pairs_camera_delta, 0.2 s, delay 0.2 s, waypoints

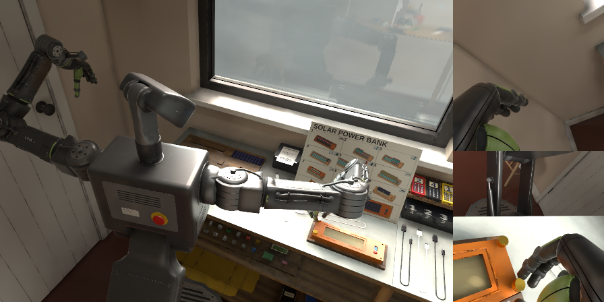R 352 245 1248, -4 78 62, -96 15 -25, 21, tips 15 30 124, 24 66 126, 6 65 125, -10 40 66, -22 39 60. L -544 -246 1280, -3 79 62, -24 59 -77, 96, tips 15 12 123, 21 -106 124, 4 -106 125, -13 -107 122, -28 -104 102. Base. Camera 1006, 3 -79 -62

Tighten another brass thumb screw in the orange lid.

R: position x=-1 y=+0 z=+0 rotation rx=-0.2 ry=-29.5 rz=-24.1 grip=-2 thumb thumb_x=+0 thumb_y=+0 thumb_z=+0 index index_x=-1 index_y=-3 index_z=-1 middle middle_x=+0 middle_y=+0 middle_z=+0 ring ring_x=+0 ring_y=+0 ring_z=-1 little little_x=+1 little_y=-1 little_z=-1 | L: position x=+0 y=+0 z=+0 rotation rx=+0.0 ry=+0.1 rz=+0.0 | base forward=+0 left=+0 turn_left=+0.0
